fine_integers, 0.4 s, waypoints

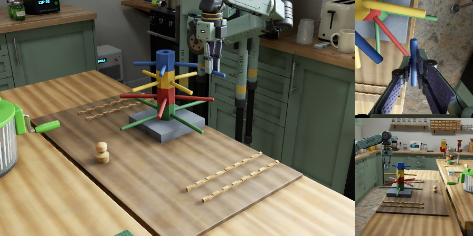R 641 169 208, 1 1 -100, -94 34 -1, 11. Base. Camera 1832 561 621, -83 -35 -43, -39 92 -1
64073,16889,20788,-17937,25664,-17,1089,0,0,0

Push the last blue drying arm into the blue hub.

59494,7895,24250,-8904,30122,-5,615,13,14,0
